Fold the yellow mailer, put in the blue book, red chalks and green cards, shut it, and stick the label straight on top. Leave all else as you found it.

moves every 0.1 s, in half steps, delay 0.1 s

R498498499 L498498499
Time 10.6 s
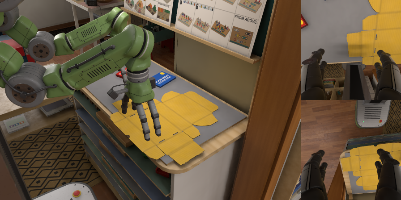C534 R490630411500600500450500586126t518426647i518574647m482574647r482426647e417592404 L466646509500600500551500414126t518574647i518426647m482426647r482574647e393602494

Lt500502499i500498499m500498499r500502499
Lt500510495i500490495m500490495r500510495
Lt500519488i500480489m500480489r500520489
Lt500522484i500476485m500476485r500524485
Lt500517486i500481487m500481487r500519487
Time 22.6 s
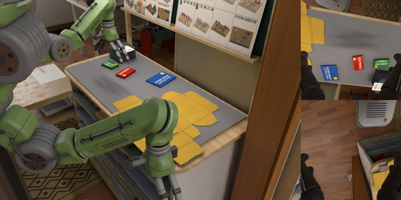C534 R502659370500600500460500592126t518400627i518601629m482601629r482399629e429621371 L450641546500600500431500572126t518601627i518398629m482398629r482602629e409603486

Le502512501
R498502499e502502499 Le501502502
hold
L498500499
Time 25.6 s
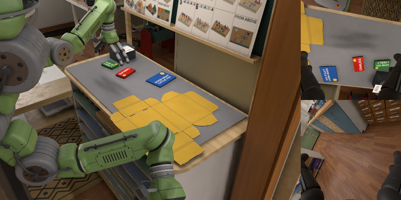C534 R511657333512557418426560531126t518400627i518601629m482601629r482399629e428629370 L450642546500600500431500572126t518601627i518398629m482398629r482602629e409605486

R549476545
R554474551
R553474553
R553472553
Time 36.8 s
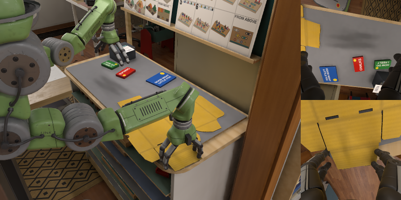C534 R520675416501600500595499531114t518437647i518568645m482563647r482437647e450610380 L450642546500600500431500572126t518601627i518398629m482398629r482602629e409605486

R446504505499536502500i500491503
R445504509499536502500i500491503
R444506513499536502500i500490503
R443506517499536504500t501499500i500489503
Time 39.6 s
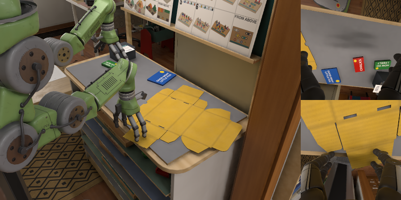C534 R476675454501600494568495427096t514452648i518564647m482562647r482439647e441604390 L450642545500600500431500572126t518601627i518398629m482398629r482602629e409605486

R501504504
R501502504
R501502504
R501500504
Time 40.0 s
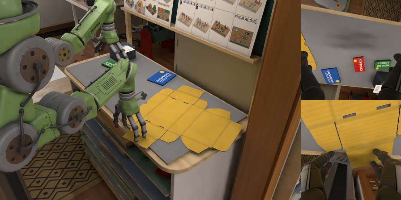C534 R476675453501600494567495426097t515450648i518563647m482562647r482439647e441604389 L451642545500600500431500572126t518601627i518398629m482398629r482602629e409605486

R499500504
R499500504
R499492504i500499500
R499482502
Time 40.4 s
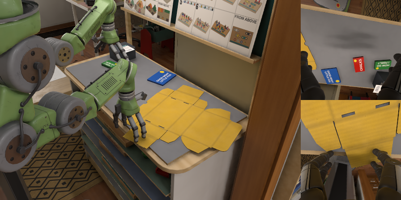C534 R476675453500600494567495426098t516448648i518562647m482562647r482439647e441604388 L451642545500600500431500572126t518601627i518398629m482398629r482602629e409605486

R499466502t502490498i500501499m500502499r500498499
R500450500
R498448499t500498500
R499458498i500501500m500501500r500499500e501508502 Le500498500
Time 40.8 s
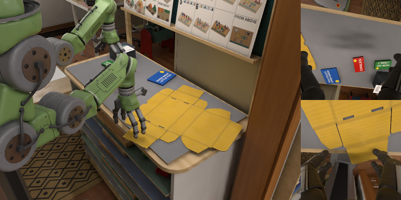C534 R476667454501600495566496425111t518436646i518563646m482563646r482437647e441604388 L451642546500600500431500572126t518601627i518398629m482398629r482602629e409605486

R501472498e503506505
R501488498e503502503
Re501498502
hold
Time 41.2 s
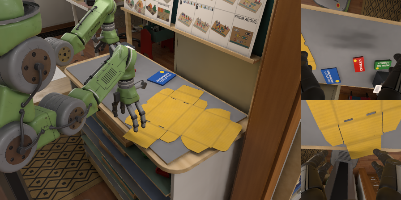C534 R476662454500600495565496424112t518436647i518563647m482564646r482436647e441605388 L451642546500600500431500572126t518601627i518398629m482398629r482602629e409605486

hold
R506504493499496502500
R514510487498490506500
R525518478495484509500
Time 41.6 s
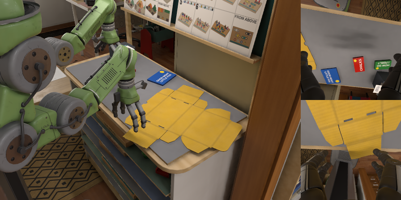C534 R477663453499600494567496426112t518436647i518563647m482564646r482436647e442605389 L451642546500600500431500572126t518601627i518398629m482398629r482602629e409605486

R533524474493482510500
R535526473494480513500
R534526475494480513500
R525524480495486509500
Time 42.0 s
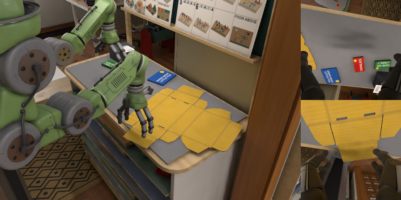C534 R484668448492599489577499436112t518436647i518563647m482564646r482436647e446607391 L451642546500600500431500572126t518601627i518398629m482398629r482602629e409605486

R514524487499492504500
R504522493
R499520496
R499516498
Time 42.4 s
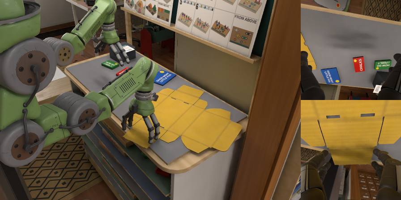C534 R486673446489599487580501440112t518436647i518563647m482564646r482436647e447609392 L451642546500600500431500572126t518601627i518398629m482398629r482602629e409605486

R498510501
R496508507500504500500
R493506517499508502500
R489506532499514502500t501500500
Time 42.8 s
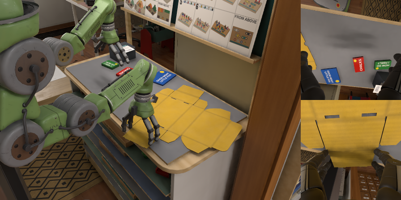C534 R486674447490599487579500438114t518437647i518566646m482564646r482436647e448609393 L450642545500600500431500572126t518601627i518398629m482398629r482602629e409605486

R483506545499520502500i500496502
R480506555499524502500i500495502
R476506560500526500500i500494502
R478506556500526500500i500493502
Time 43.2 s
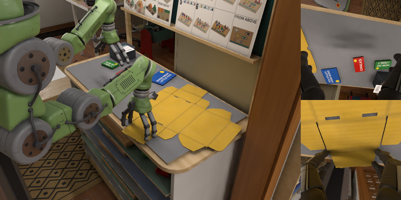C534 R483674457487599489569501428114t518438647i518567646m482564646r482436647e450606400 L451642545500600500431500572126t518601627i518398629m482398629r482602629e409605486

R482506549500524500500i500491502
R488506536499518502500
R491504522499512502500t502498499i500492501
R495496511i500492502
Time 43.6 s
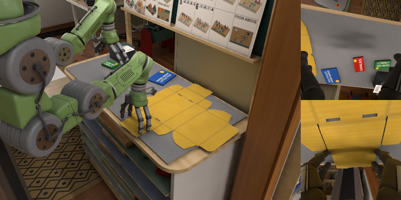C534 R480674466486599490558500419113t518437647i518566646m482564646r482436647e451604406 L451642545500600500431500572126t518601627i518398629m482398629r482602629e409605486

R497488503i500491502
R496474499t500499500
R497462497t499500501i500496501
R499456498t499501501i500503499
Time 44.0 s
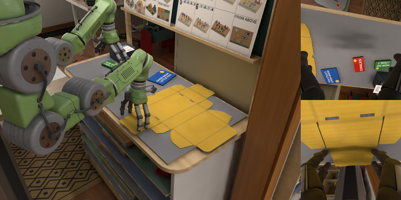C534 R480671468486598491557501418107t520435646i518558648m482564646r482436647e451602406 L451642546500600500431500572126t518601627i518398629m482398629r482602629e409605486

R499460498i500505499
R499474498i500505499
R501490498500500500500
R501498498
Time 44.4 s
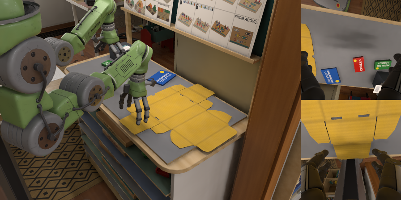C534 R479664467485599491557501418110t519436647i518562647m482564646r482436647e451599406 L451642546500600500431500572126t518601627i518398629m482398629r482602629e409605486

Ri500501500
B500500501
B499498511
B496494528
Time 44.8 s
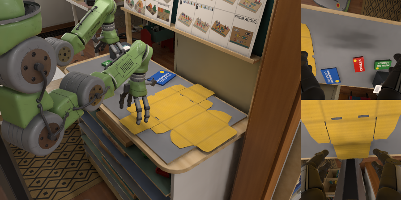C534 R479664468486598491558501418111t519437647i518563647m482564646r482436647e451599406 L449642546500600500430500572126t518601627i518398629m482398629r482602629e408605485

B494490546
B492487556
B492487557
B493489548
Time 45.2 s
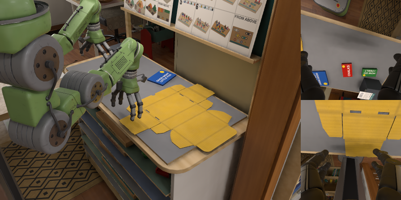C534 R468664474487599489569501428111t519437647i518563647m482564646r482436647e450599408 L428642547500600500420500561126t518601627i518398629m482398629r482602629e396605481

B496493532
hold
hold
hold
